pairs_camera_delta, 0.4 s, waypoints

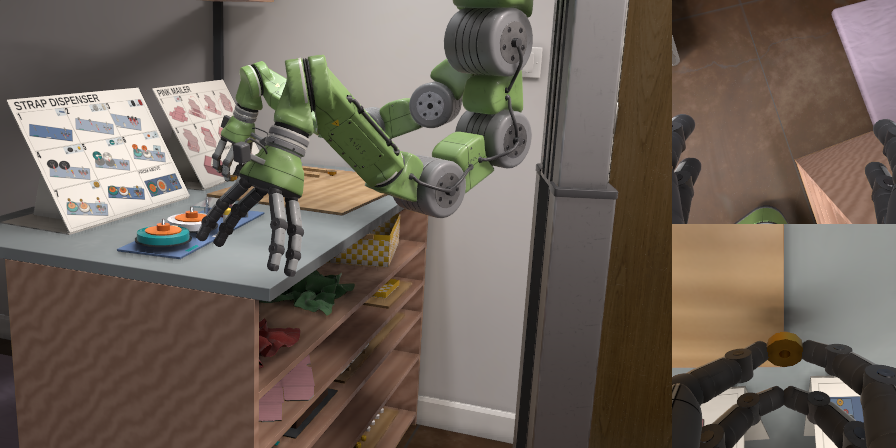R -279 -133 2051, -34 87 37, -42 21 -88, 20, tips 18 -17 146, 18 19 146, -18 5 142, -18 -6 142. L -128 36 1144, -35 93 -3, -74 -26 62, 126, tips 18 74 147, 18 -74 147, -18 -74 147, -18 74 147. Base. Camera 449, 3 -97 -24

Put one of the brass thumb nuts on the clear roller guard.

R: position x=-19 y=+14 z=-95 rotation rx=+0.1 ry=-8.6 rz=-2.2 grip=-14 thumb thumb_x=+0 thumb_y=+7 thumb_z=-2 index index_x=+0 index_y=-11 index_z=-3 middle middle_x=+0 middle_y=+3 middle_z=+1 ring ring_x=+0 ring_y=-2 ring_z=+1 | L: position x=+0 y=+0 z=+0 rotation rx=+0.1 ry=+0.0 rz=+0.0 | base forward=+0 left=+0 turn_left=+0.0
